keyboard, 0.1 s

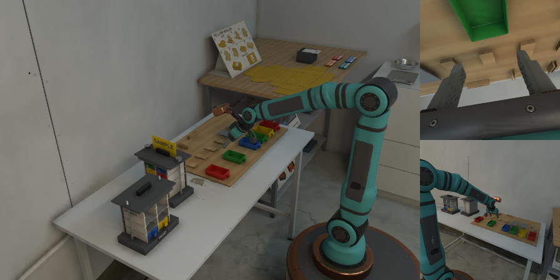R 68 953 1697, -49 82 31, -54 -1 -84, 68. Base. Camera 1045, -1 48 88, 100 2 0

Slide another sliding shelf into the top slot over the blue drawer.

> d8 f1 w23
